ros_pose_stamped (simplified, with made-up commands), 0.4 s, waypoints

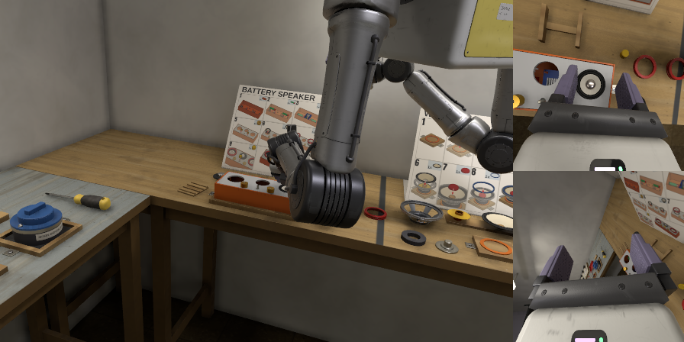R 410 -71 362, 83 52 -21, 12 -54 -83, 94. L 335 97 96, 46 -55 -69, -76 -65 0, 62. Base. Camera -474 742 519, 78 -50 -37, -52 -85 7
right_pose: {position: {x: 0.4102, y: -0.0712, z: 0.3620}, orientation: {x: -0.757, y: 0.179, z: -0.443, w: 0.445}}
right_gripper: {position: 0.0940}
left_pose: {position: {x: 0.3354, y: 0.0968, z: 0.0963}, orientation: {x: 0.835, y: -0.387, z: 0.354, w: 0.165}}
left_gripper: {position: 0.0622}
base: {forward: 0.0000, left: 0.0000, turn_left: 0.000}

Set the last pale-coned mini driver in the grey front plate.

right_pose: {position: {x: 0.4100, y: -0.0710, z: 0.3620}, orientation: {x: -0.757, y: 0.180, z: -0.443, w: 0.445}}
left_pose: {position: {x: 0.2357, y: 0.0552, z: 0.0833}, orientation: {x: 0.801, y: -0.449, z: 0.346, w: 0.194}}
left_gripper: {position: 0.0742}
base: {forward: 0.0002, left: 0.0001, turn_left: 0.000}
